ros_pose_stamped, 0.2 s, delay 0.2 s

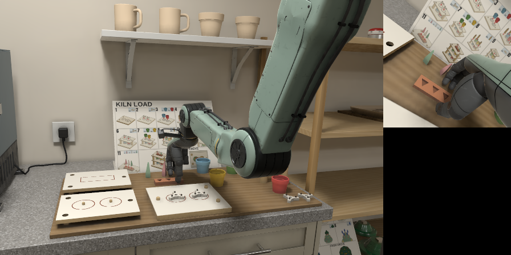R 448 -509 42, 0 0 -100, 50 -87 0, 45, tips 20 24 149, 31 89 150, 8 87 150, -13 49 79. Base. Camera 176 490 426, 21 -96 -20, -97 -22 4
pose: {position: {x: 0.4477, y: -0.5093, z: 0.0425}, orientation: {x: 0.967, y: 0.256, z: -0.001, w: 0.001}}
gripper: {position: 0.0452}
thumb: {thumb_x: 0.0200, thumb_y: 0.0238, thumb_z: 0.1489}
index: {index_x: 0.0309, index_y: 0.0892, index_z: 0.1499}
middle: {middle_x: 0.0080, middle_y: 0.0871, middle_z: 0.1497}
ring: {ring_x: -0.0135, ring_y: 0.0487, ring_z: 0.0794}
base: {forward: 0.0000, left: 0.0000, turn_left: 0.000}

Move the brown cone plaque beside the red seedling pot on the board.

pose: {position: {x: 0.4482, y: -0.5087, z: 0.0314}, orientation: {x: 0.967, y: 0.256, z: -0.001, w: 0.002}}
gripper: {position: 0.0457}
thumb: {thumb_x: 0.0199, thumb_y: 0.0237, thumb_z: 0.1489}
index: {index_x: 0.0309, index_y: 0.0882, index_z: 0.1499}
middle: {middle_x: 0.0080, middle_y: 0.0885, middle_z: 0.1497}
ring: {ring_x: -0.0135, ring_y: 0.0477, ring_z: 0.0795}
